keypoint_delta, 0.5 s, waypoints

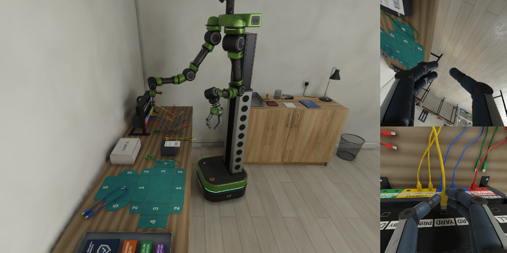R -352 725 1838, -5 100 -7, 8 -6 -99, 8, tips 0 -13 145, 12 11 146, -12 13 147. L 154 686 1302, -24 88 -41, 93 33 16, 22, tips 0 20 146, 12 -19 147, -12 -19 147. Base. Camera 1706, 0 46 89, 100 1 0

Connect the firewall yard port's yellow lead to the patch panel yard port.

R486500500501499493499500508t500508497i500495498m500493497 L500500500496499499504502501t500500500i500500500m500500500 B500500500
